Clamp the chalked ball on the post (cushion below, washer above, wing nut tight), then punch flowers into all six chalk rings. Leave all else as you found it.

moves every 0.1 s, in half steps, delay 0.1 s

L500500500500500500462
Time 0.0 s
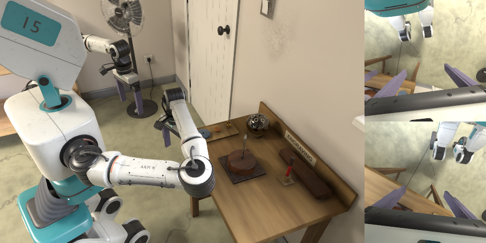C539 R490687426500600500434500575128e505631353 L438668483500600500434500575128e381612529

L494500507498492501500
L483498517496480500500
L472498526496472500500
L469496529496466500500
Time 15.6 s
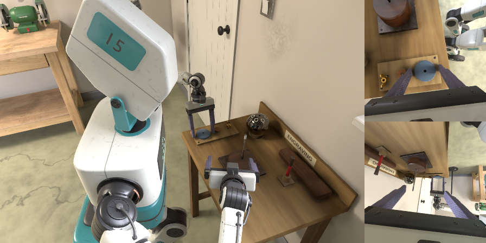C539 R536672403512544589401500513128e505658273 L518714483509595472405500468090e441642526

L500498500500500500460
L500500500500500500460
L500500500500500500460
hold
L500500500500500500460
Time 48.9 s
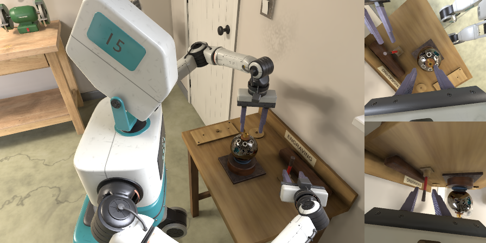C539 R594693403517543588402500519045e521669301 L563670439500600500400500508059e515615496

L539500502500462500500
L532500488499462498500
L519500477501462497500
L502500471502462499500
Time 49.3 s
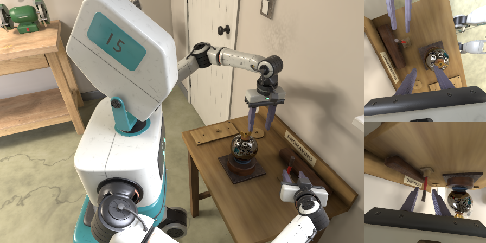C539 R594693403517543588402500519045e521669301 L569670438500600500402500479058e518614491

L488500470500460500500
L470502479499462498500
L460500492499462498500
L455500505498462501500
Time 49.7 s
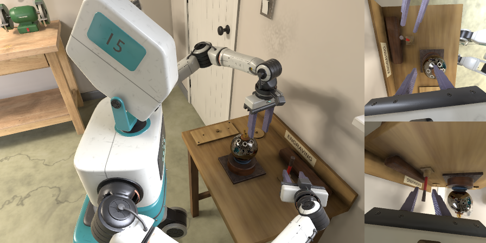C539 R594693403517543588402500519045e521669301 L564670434501600500413501451057e517613492

L453500518499462503500e472492532
L462500534501460502500
L472500543501462502500
L486502546501462502500
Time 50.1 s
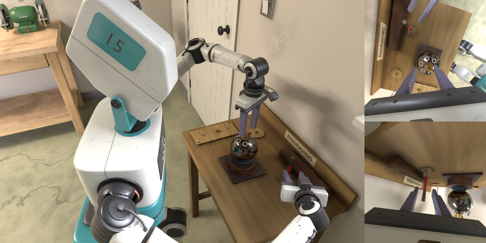C539 R594693403517543589402500519045e521669301 L556670440500600500431500427058e511612499

L500500545500462500500
L515500537500462500500
L528500528500460500500
L531500509500460500500
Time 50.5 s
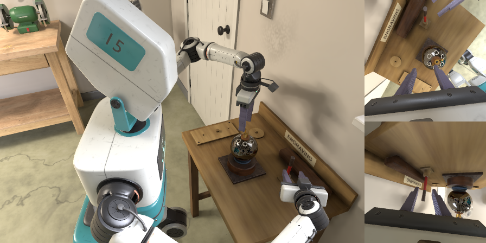C539 R594693403517543588402500519045e521669301 L558670448500600499456499410058e508613503

L528500494502462499500
L520500479502462499500
L509502469500462500500
L492500462500462500500e508482482
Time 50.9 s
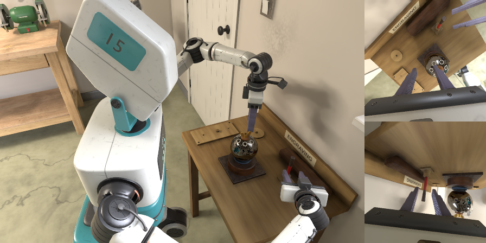C539 R594693403517543588402500519045e521669301 L562670444499600500484500401057e511612499

L477500462499462498500
L463500467499462498500
L454500477500462500500
L448500494498462501500
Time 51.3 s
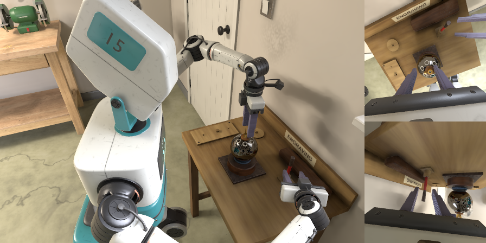C539 R594693403517543588402500519045e521669301 L555671438500600500514500401058e510609498

L457500504498462501500
L497500493499462503500
L535500475501464502500
L534500478501478502500
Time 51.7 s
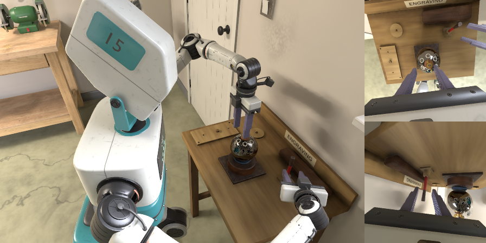C539 R594693403517543588402500519045e521669301 L554670436500600500542500409058e510607497

L512500493500492500500
L501500502
hold
L500500500500498500500
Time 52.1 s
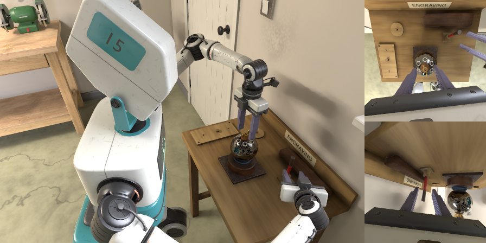C539 R594693403517543588402500519045e521669301 L555671435500600500545500411058e511607496

L500500500500482500500
L500500500500466500460
L500500500500474500460
L500500500500490500460
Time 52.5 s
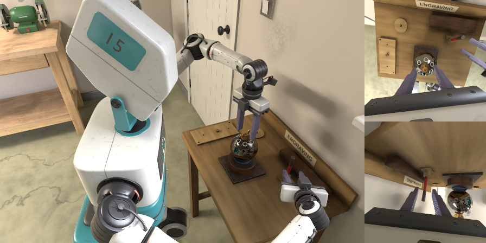C539 R594693403517543588402500519045e521669301 L555671435500600500559500420050e511607495

L500500500500500500460
L500500500500502500471
hold
hold
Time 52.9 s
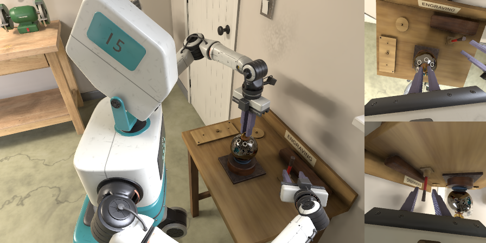C539 R594693403517543588402500519045e521669301 L555671435500600500560500420003e511607496

hold
L500500500500504500500
L500500500500532500500e498498501
L500500500500562500500
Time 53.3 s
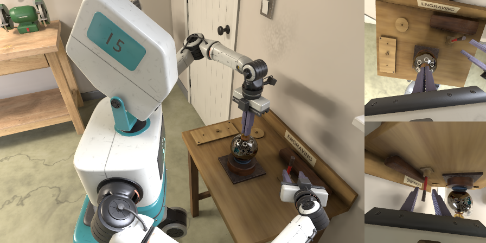C539 R594693403517543588402500519045e521669301 L555671435500600500551500414003e511606495

L500502500500576500500
L500502500500578500500
L500502500500578500500
L500502500500578500500
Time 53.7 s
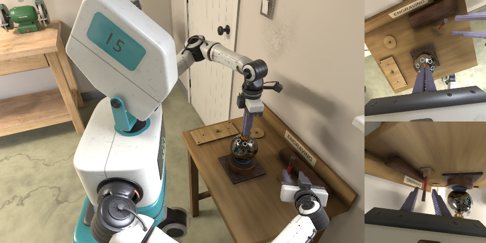C539 R594693403517543588402500519045e521669301 L555671435500600500495500400003e512609496

L500502500500578500500e501508504
L500502500500578500500
L500502500500578500500
L500502500498578501500
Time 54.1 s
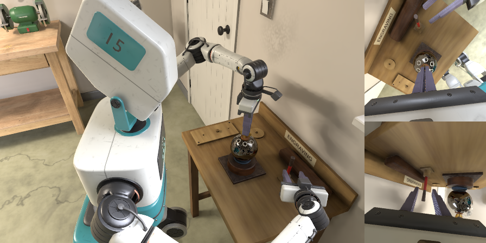C539 R594693403517543588402500519045e521669301 L555671435500600500439500421003e513612496

L500502500498576501500
L500502500500576500500
L500502500500578500500e501506502
L501502502500580500500
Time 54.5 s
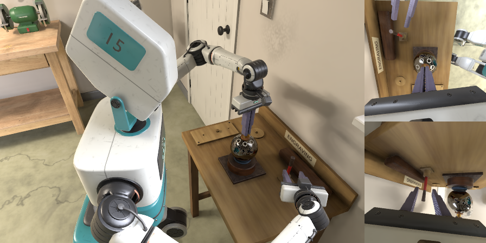C539 R594693403517543588402500519045e521669301 L555671435500600500406500467003e514614496

L501502502500580500500
L501502502500580500500
L500502500500582500500
L502502499500578500500
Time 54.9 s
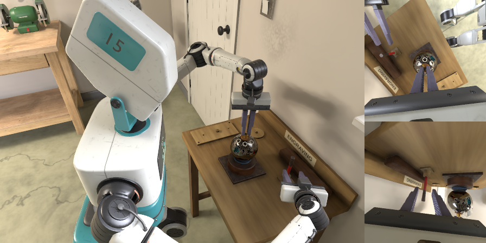C539 R594693403517543589402500519045e521669301 L555671435500600500403500524013e515616497

L500502500500550500500e500500500
L500502500500522500500
hold
hold
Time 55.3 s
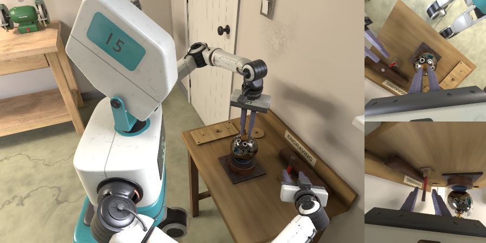C539 R594693403517543588402500519045e521669301 L555671435500600500410500543016e515616497

R504510520500500500491 L500502500500506500524
R508522542
R512530558
R513530560
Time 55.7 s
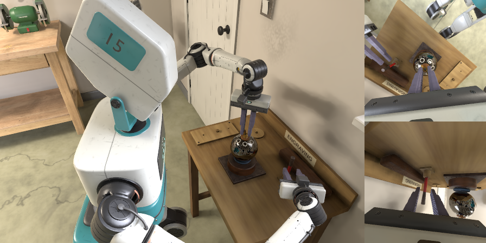C539 R596697411517543589402500519036e523671308 L555671435500600500410500544028e515616497

R511524549
R508518536
R505510519
R501504508499502498464 L502496499
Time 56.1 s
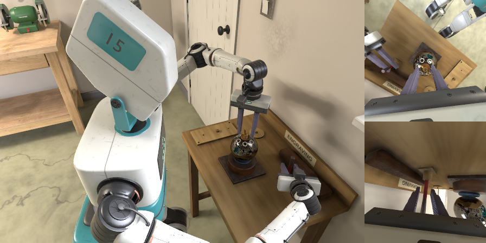C539 R598701419517543589402500519036e524672316 L555671435500600500411500545040e515617497

R501500502 L502474499
L508454499499496498500
L539454502493480498500
L572466504485466500500
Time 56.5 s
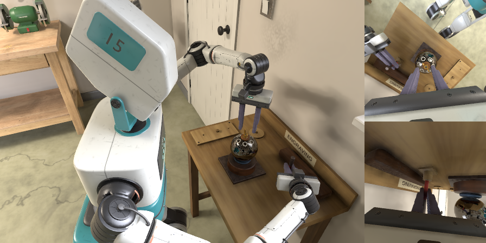C539 R598702420518543588402501520011e524672316 L559663435501600498408501539040e515614495

L592486505480458499500
L598504504480454497538
L597524505481456497500
R500496500 L593540507483460496500
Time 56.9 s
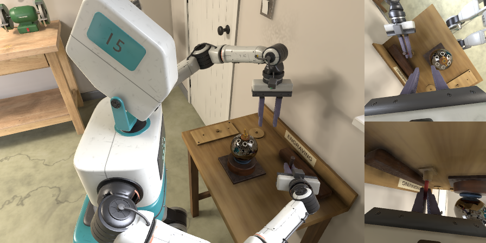C539 R598702420518543588402500520011e524672316 L580663436504599483400505507040e519617491

R500478500e506484493 L582560507486466497500
R498458501e511474489 L571574507490472495500
R494446502 L562580506490478495500
R488438503 L560582505490480497500
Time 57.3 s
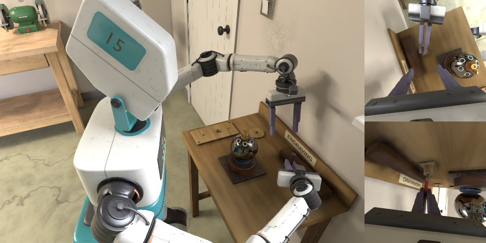C539 R597694420518543588402501520011e526668314 L596678437510596476401506485078e523625488

R476426505501498504500 L558584505492480497500
R463418510505498507500 L555580504492480497500
R450420515513494512500 L545562504493484498500
R441426519523490521500e496500484 L530544501495490498500
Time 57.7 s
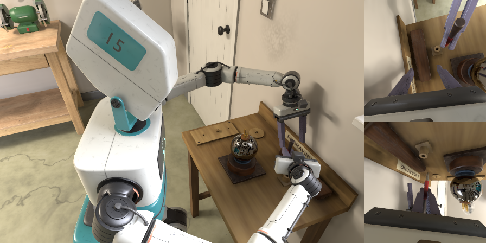C539 R589677422514540590402495518011e527663309 L608694438514595471405505471078e527634482

R438436518530488527500 L515522500499494498500e503506492
R438446518531488529500
R442450516531488529500
R448454516531490529500
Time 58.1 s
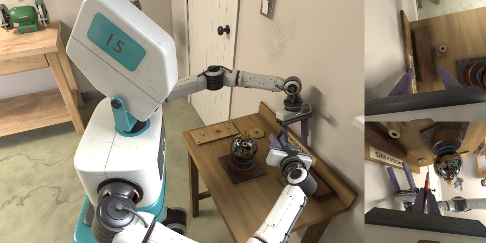C539 R576664426500520598404471506011e524668308 L609697438515595471405506468078e528635481

R458464512524492523500
R471474507517494515500
R484486504
hold
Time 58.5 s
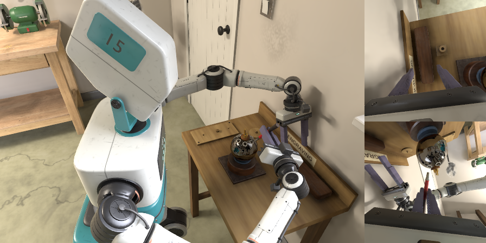C539 R569658428494507600409459497011e522673309 L609697438515595471405506468078e528635481

R500500500500500500500 L500502500
hold
hold
hold
R496512506 L505510485
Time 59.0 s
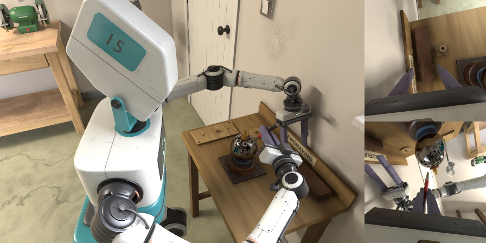C539 R569658428494507600409459497011e522673309 L609697438515595471405506468078e528635481

R491522510 L511524468500502500500
R491522510 L515540456500504500500
R494516507 L515550456
R495510504 L510554466
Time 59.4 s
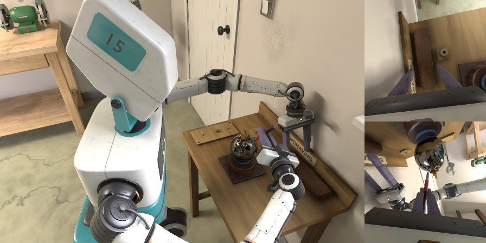C539 R568662430494507600409459497011e521676310 L612704431515595471405505470078e531639473

R496508501 L505552481
L503542492
R498504501 L501532497
L502520499
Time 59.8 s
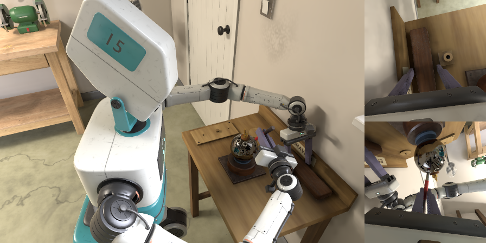C539 R567663430494506600409459497011e521677310 L613714427515595471405506470078e532644470

L500510500500500500460
L500502500500500500460
L501500502500500500460
hold
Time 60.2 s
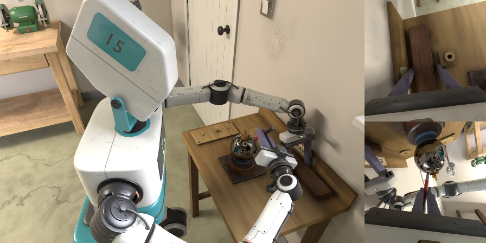C539 R567663430494506600409459497011e521677310 L613716427515595471405506470078e532644469

hold
L499500498500502500460
L499494498500502500490
L499472498500500500490
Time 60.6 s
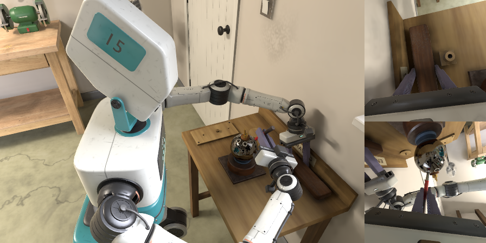C539 R567663430494506600409459497011e521677310 L613716427515595471405506470064e532644469

L497444503497498499490
L484424519497496503500
L465416537495494509500
L451420549492492512500
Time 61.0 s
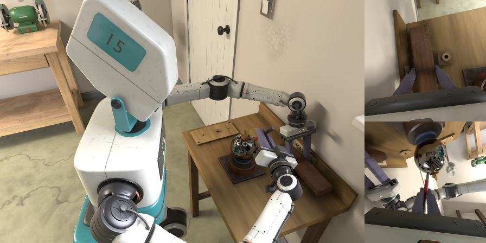C539 R567663430494506600409459497011e521677310 L610704430513595471405503468064e530637477

L441430557489492515500
L436434557488490518500
L436428551487488522500
L433422537485484527500
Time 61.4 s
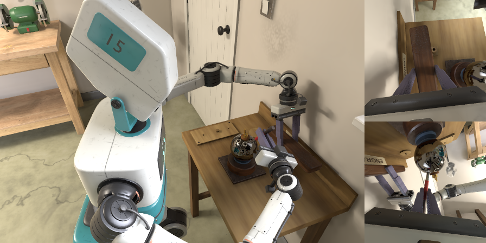C539 R567663430494507600409459497011e521676310 L598689442505593464408490461064e523632491

L432416524482482531500
L433412509479480534500
L435408498476476537500e485476517
L435406489475476540500e486478514
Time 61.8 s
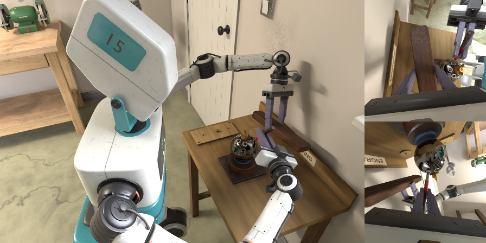C539 R567663430494507600409459497011e521676310 L583670446489587451420463452064e518627496

L436404484474476543500
L443402475474474544500
L449398468473472545500
L461398460473472545500
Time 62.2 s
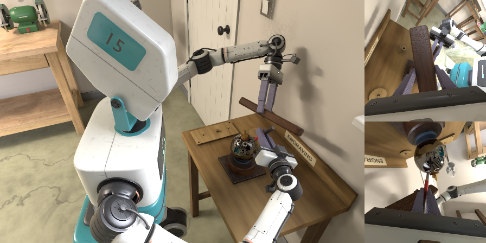C539 R567663430494507600409459497011e521676310 L570649442475570433448432448064e515624499

L474398450471472546500
L489400440471472548500
L500404434473472545500
L508410432474474543500e497496499
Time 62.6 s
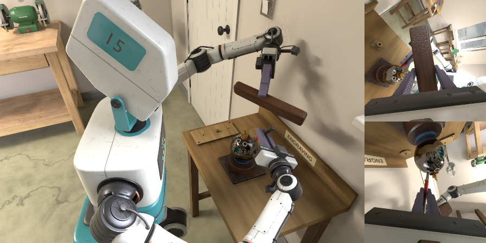C539 R567663430494506600409459497011e521676310 L565627430471544415487410458064e515624499

L510416438475476540500e498496501
L509434451480482531500e493500505
L505456468486486520500
L503478486493492509500
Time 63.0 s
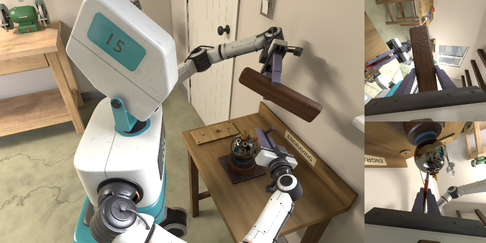C539 R567663430494506600409459497011e521676310 L567611418477523406518406472064e514623500

hold
hold
hold
L451630549524510534500
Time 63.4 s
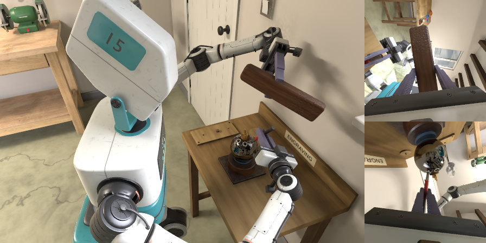C539 R567663430494506600409459497011e521676310 L567610417478521405521406475064e514623500

L416718582542516557500
L483550524505504513500e490514513
R496500501 L558350441475490458490e535450456
R496492495503500497500 L544342420478490459490
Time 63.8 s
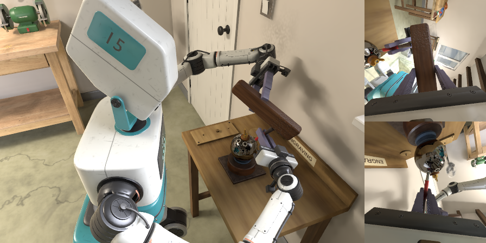C539 R568663430494507600409459497011e521676310 L565618420475521406527408472063e512626503

R495486487508502493500 L490440446494498485490
R488482481514506482500 L455498462507506491490
R475486473520510473500e460542468 L432506458516512481500
R462490474520512464500e451548468 L415510458517516472500
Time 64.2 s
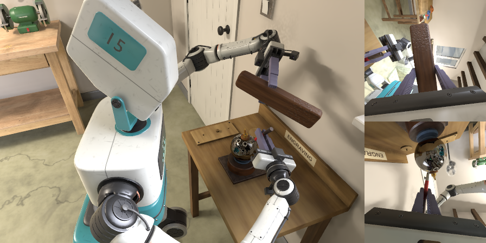C539 R564661426499498600404471498011e515682306 L557612409475528407514406468063e512622502

R454494481516512459500 L409516469514518469500
R454498492510510460500 L408518484507518469500
R457502500503510463500 L411518496504518471500
R470506505501506474500 L424518508501516474500
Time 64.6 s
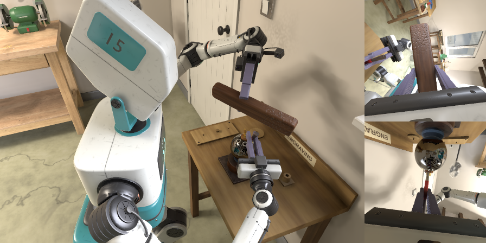C539 R555660423506490599400501506011e506690301 L536616405471541414487409461063e506621508

R484510508499502486500 L439514513498512479500
R495510509 L459510512499510486500
R498510507 L477504507499506492500
L491502504
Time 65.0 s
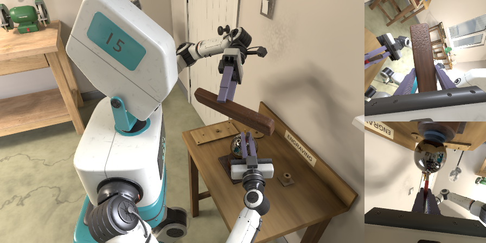C539 R552662425506490599401508507011e504692302 L526618407470545416474411462063e501623512

R501504502500500500500 L497500503497502499500
L501498502
hold
hold
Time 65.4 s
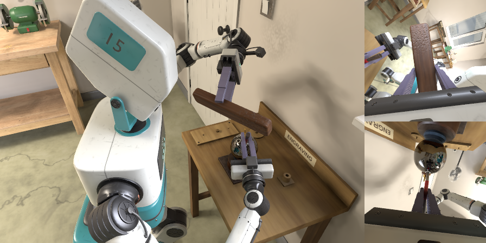C539 R552662425506490599401508507011e504692302 L526618407469544416473411463063e501623512

L500498500
L512562542515490516500e475510518
L530674619543476543500e445536541
L518626590529484531500
L487422451479510480500
